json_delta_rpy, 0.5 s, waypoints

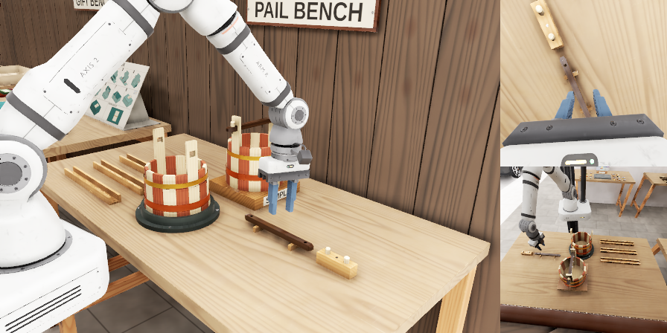R 543 -239 102, -9 -1 -100, -89 45 7, 36. Base. Camera -257 -725 547, 76 55 -35, 59 -81 1

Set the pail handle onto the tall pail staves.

{"arm": {"position": {"x": 2.4, "y": -71.0, "z": -55.9}, "rotation": {"roll": 0.6, "pitch": -4.8, "yaw": 15.4}}, "base": {"forward": 0.2, "left": 0.0, "turn_left": 0.0}}
